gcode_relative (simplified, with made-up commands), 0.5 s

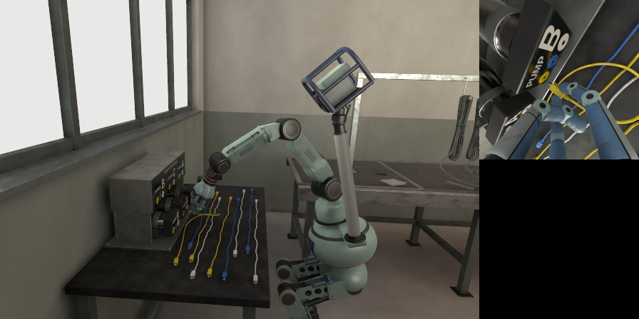R 606 215 59, 45 1 -89, -89 0 -45, 19, tips 0 29 103, 13 2 149, -11 1 148. Base. Camera 343 1421 599, 5 -97 -24, -100 -6 3

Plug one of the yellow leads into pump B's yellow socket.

G91 G1 X15.0 Y-0.8 Z-1.1 A-0.5 B1.1 C1.1 S4.3
